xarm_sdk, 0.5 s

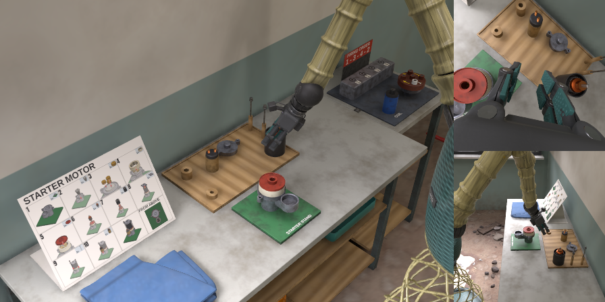R 623 -370 187, 45 -13 -89, -30 -96 0, 43. Camera 689 1177 1358, 4 -78 -62, -100 -5 0
arm.set_servo_cartesian([623.4, -370.3, 186.5, -179.7, -27.7, -17.4])
arm.set_gripper_position(325)

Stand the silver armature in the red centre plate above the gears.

arm.set_servo_cartesian([616.3, -489.5, 179.0, -179.8, -27.1, -32.6])
arm.set_gripper_position(340)
